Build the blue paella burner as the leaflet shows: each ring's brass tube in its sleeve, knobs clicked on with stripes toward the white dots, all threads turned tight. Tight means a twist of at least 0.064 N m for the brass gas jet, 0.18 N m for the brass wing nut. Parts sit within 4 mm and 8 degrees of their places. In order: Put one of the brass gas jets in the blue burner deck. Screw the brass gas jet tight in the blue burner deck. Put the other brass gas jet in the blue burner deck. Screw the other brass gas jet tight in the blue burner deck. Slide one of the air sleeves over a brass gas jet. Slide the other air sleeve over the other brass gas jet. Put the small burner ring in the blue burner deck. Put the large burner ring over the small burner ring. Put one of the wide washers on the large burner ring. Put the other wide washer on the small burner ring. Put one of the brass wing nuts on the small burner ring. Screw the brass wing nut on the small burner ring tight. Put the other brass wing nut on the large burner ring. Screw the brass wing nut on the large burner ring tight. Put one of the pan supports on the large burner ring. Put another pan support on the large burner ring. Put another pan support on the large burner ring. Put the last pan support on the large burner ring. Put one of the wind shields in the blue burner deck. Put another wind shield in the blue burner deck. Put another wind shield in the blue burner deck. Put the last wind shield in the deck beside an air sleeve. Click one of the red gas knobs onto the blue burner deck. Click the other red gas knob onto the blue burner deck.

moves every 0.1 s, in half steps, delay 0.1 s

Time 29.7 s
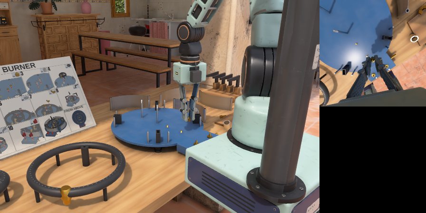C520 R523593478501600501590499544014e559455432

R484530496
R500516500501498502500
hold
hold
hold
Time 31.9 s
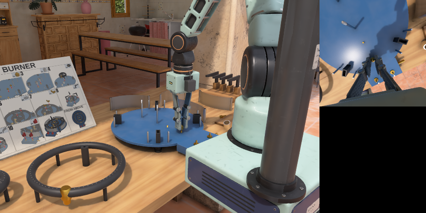C520 R519599477500600502585499552014e556459438

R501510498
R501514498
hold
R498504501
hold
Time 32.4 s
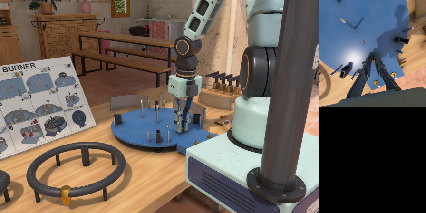C520 R519602476496600508585499552014e555458437

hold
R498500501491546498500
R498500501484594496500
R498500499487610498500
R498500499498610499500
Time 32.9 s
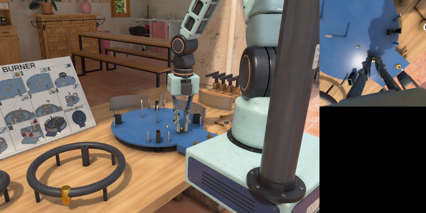C520 R519602477500600501599500510014e553459438

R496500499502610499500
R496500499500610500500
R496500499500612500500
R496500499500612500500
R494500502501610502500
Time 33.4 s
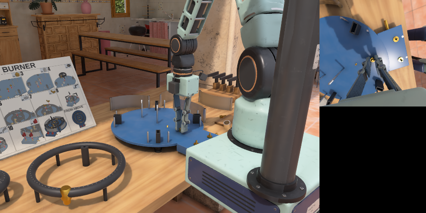C520 R519601477501600501559500419014e544458435

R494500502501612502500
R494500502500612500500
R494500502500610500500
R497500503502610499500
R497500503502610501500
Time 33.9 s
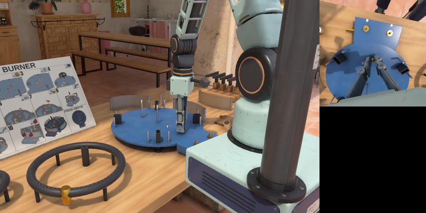C520 R519601477501600500460501408014e536458432

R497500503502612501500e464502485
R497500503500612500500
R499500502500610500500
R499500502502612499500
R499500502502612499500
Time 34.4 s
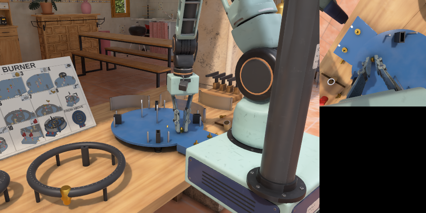C520 R519601477500600500401500489014e528458429

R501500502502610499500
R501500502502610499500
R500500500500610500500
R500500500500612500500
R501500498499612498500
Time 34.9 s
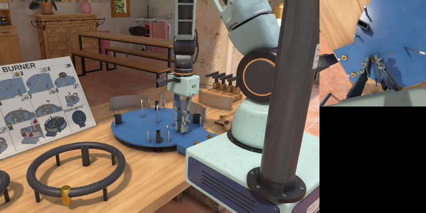C520 R519601477500600500441500581014e519460425

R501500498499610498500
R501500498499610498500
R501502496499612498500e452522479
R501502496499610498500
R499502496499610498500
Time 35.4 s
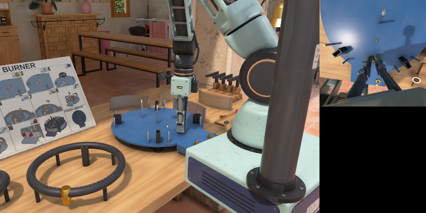C520 R519601477500600501550499586014e507465419

R498502494499610498500
R498502494498610499500
R498502494498610499500
R496502495498610499500
R496502495498604499500
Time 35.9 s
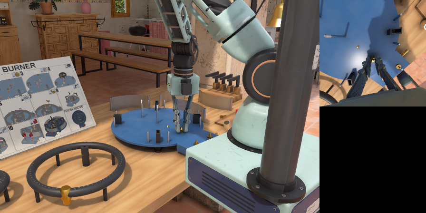C520 R519601477500600501600500500014e496472415

R496502495498564499500
R496502495498522501500
hold
hold
R496502495498498501511
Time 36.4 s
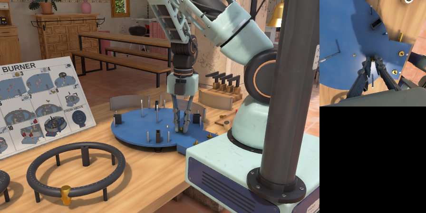C520 R519601477500600501596500471014e492475413

hold
hold
hold
R502500499500492500500
R501500502500454500500
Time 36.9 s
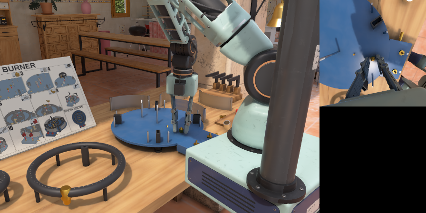C520 R519601476500600501596500472025e492475413

R501498504500412500500e525478514
R501498504500392500500
R500500500500388500500
R502500499501390502500
R502498499501390502500
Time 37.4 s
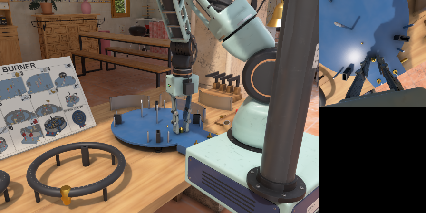C520 R519601476500600501583499555025e499469417

R500498500500390500500
R498500501500390500500
R501500502500388500500
R502498501501390502500
R500498500501388502500
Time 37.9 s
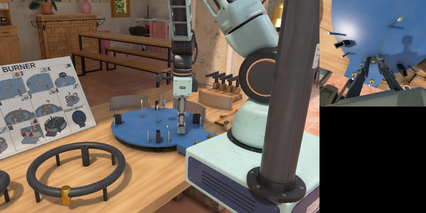C520 R519601477500600501494499600025e511463421

R500500500500390500500
R500500500500388500500
R500500500500390500500
R500498500500390500500
R500500500500390500500
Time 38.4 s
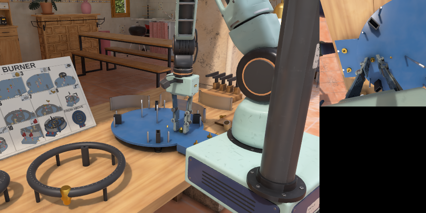C520 R519601477500600501411500545025e521459426

R500500500500390500500
R500500500500388500500
R500500500500388500500
R500500500500390500500e526498509
R500500500500392500500
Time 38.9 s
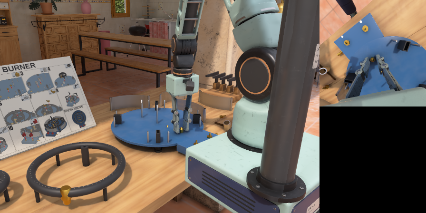C520 R519601477500600501416501445025e530458429

R500500500500390500500
R501498502500390500500
R500500500500388500500
R500500500500390500500
R500500500499390498500
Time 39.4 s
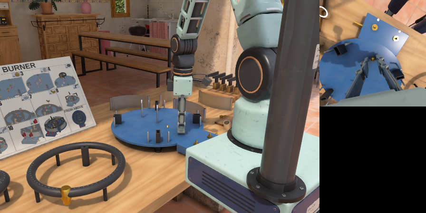C520 R519601477500600501516501401025e540457433

R500500500499390498500
R500500500498390501500
R500500500498390501500
R501500502500398500500
R500500500500438500500
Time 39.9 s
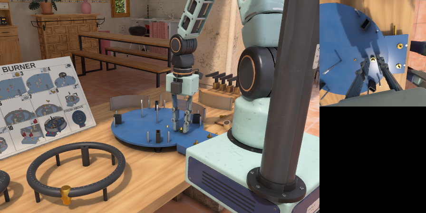C520 R519601477501600501589500454025e546458436

R502500499500478500500
hold
hold
R500500500500500500474
hold
hold
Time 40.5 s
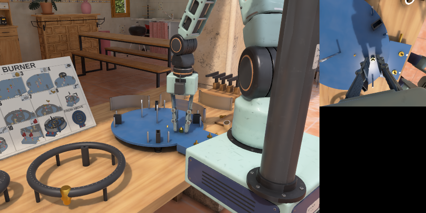C520 R519601477501600501596500472023e549458437

hold
hold
hold
R498500499501508502500
R498500499501546502500
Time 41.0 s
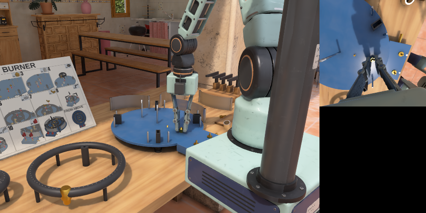C520 R519601477501600501596499472014e549458437

R498500499500588500500
R498500499500608500500
R498500499500610500500
R498500499500612500500
R496500499500612500500e463498486
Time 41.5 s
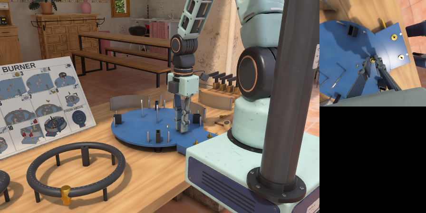C520 R520601477500600501551501414014e543458435

R496500499500612500500
R496500501500612500500
R496502501501612502500
R496502501501612502500
R496502501500612500500
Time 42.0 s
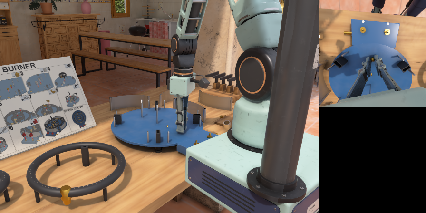C520 R520601477500600501451501413014e534457431

R496502501500612500500
R496502501500612500500
R496502501500614500500
R496502501500612500500
R498502501500610500500
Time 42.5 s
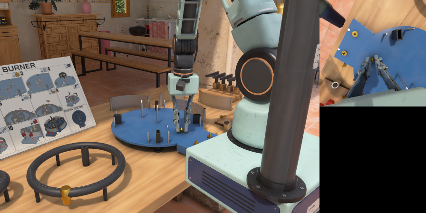C520 R519601477500600500401500510014e525459427

R498502501500612500500e460510483
R498502501500612500500
R498502501499612498500
R498502501499612498500
R500502500500612500500
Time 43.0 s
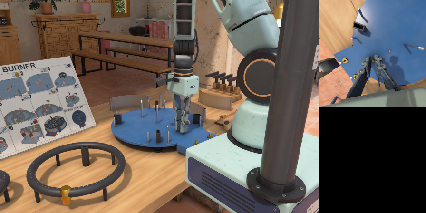C520 R519601477500600500459500591014e514462423

R499502498500610500500
R499502498499610498500
R499502498499610498500
R499502498499612498500
R499502498499612498500
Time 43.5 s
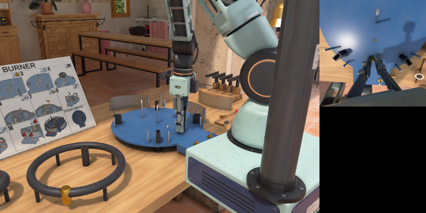C520 R519601477500600501558499581014e504467418

R499502496498612499500
R499502496498610499500
R499502496499610498500e453536482
R499502496499602498500
R499502496500566500500
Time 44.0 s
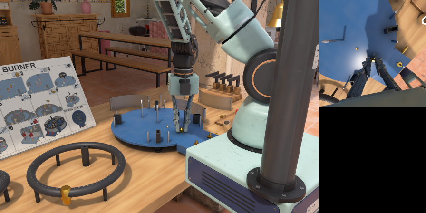C520 R519601477500600501600500491014e493474414

R497502497498524501500
hold
hold
R497502497500498500511
hold
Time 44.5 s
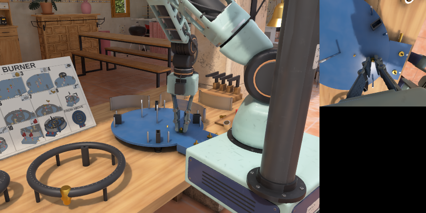C520 R519601477500600501596500471015e492476413

hold
hold
R502500499498492501500
R500500500500454500500
R500500500500412500500
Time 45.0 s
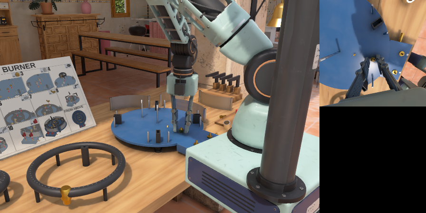C520 R519601476500600500597500474025e492475414

R500500500500392500500
R500500500501390502500
R500498500501390502500e537474514
R500498500500388500500
R500500500500388500500
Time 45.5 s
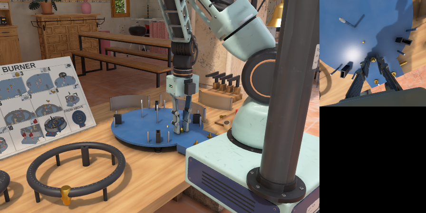C520 R519601476500600501578500563025e502468418

R500500500500390500500
R500498500501390502500
R500498500501388502500
R501500502500388500500
R500500500500390500500
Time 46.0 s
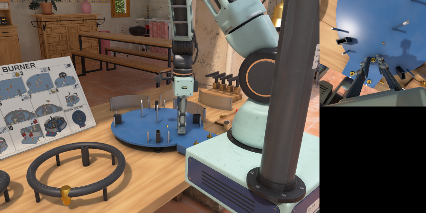C520 R519601477500600501484499599025e513462422

R500500500500390500500
R502500499500390500500
R500500500500388500500
R500498500500390500500
R500498500500390500500
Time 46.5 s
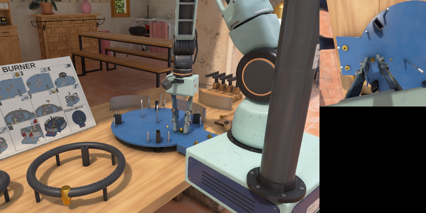C520 R519602477500600501406500535025e522459426

R500500500500390500500
R500502500500390500500
R501500502498390501500
R501498502498390501500
R500500500500390500500
